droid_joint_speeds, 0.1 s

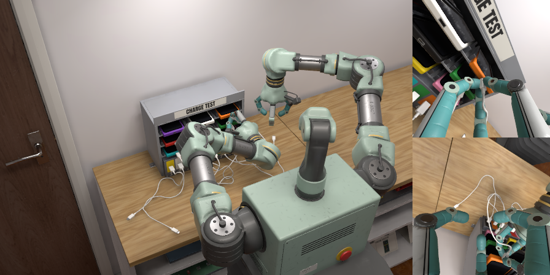R joints 109 38 -104 91 139 -106 0, 533 -221 222, 0 0 -100, 8 100 0, 48, tips 0 -32 132, 28 16 133, -27 16 133. L joints 91 -9 -121 93 50 -123 -15, 618 -108 204, 100 0 -4, 4 0 100, 1, tips 0 12 144, 5 -6 143, -4 -6 144. Torso joints 394. Base. Camera -544 495 1253, 69 -30 -66, -42 -91 -3

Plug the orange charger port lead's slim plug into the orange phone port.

[0.01, 0.00, 0.00, 0.01, 0.00, 0.00, 0.01, 0.66, 0.000, 0.000, 0.000, 0.000, 0.000, 0.000, 0.000, 0.000, 0.000, 0.05, -0.01, -0.05, 0.03, 0.06, -0.01, 0.07, 0.69, 0.000, 0.278, 0.061, 0.316, -0.184, 0.095, -0.316, -0.189, 0.095, 0.000, 0.000, 0.000, 0.00]
